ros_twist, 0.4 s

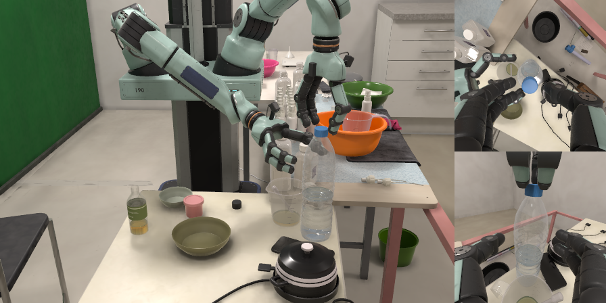R 651 391 217, 67 70 -26, 72 -69 0, 97, tips 0 -61 176, 15 59 178, -15 59 178. L 689 428 328, 0 0 -100, 76 65 0, 52, tips 0 38 177, 15 -37 178, -15 -37 178. Camera 1835 326 737, -91 -11 -39, -11 99 -3

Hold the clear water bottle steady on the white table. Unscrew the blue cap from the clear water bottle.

right_twist: {linear: {x: 0.068, y: 0.070, z: -0.029}, angular: {x: 0.00, y: 0.00, z: 0.00}}
right_gripper: {position: 0.086}
right_thumb: {thumb_x: 0.000, thumb_y: 0.008, thumb_z: 0.000}
right_index: {index_x: 0.000, index_y: -0.017, index_z: 0.000}
right_middle: {middle_x: 0.000, middle_y: -0.017, middle_z: 0.000}
left_twist: {linear: {x: 0.002, y: -0.002, z: -0.036}, angular: {x: 0.00, y: 0.00, z: 0.00}}
left_gripper: {position: 0.034}
left_thumb: {thumb_x: 0.000, thumb_y: -0.018, thumb_z: 0.000}
left_index: {index_x: 0.000, index_y: 0.020, index_z: 0.000}
left_middle: {middle_x: 0.000, middle_y: 0.020, middle_z: 0.000}
